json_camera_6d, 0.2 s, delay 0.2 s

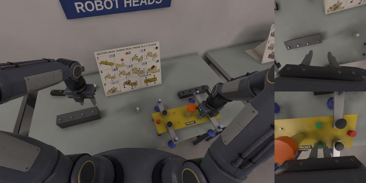R 354 134 692, 0 59 81, 96 -22 16, 17. L -241 55 616, 0 59 81, 100 2 -1, 51. Base. Head 1 54. Camera 1596, 0 -59 -81
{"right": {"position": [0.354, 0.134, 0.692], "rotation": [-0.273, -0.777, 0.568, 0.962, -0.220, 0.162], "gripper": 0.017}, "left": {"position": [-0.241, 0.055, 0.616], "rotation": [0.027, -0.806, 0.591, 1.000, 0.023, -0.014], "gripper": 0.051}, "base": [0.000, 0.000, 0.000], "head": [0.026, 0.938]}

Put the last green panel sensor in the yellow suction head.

{"right": {"position": [0.353, 0.140, 0.699], "rotation": [-0.273, -0.778, 0.566, 0.962, -0.221, 0.161], "gripper": 0.001}, "left": {"position": [-0.241, 0.056, 0.615], "rotation": [0.027, -0.806, 0.591, 1.000, 0.023, -0.014], "gripper": 0.051}, "base": [0.000, 0.000, 0.000], "head": [0.026, 0.938]}
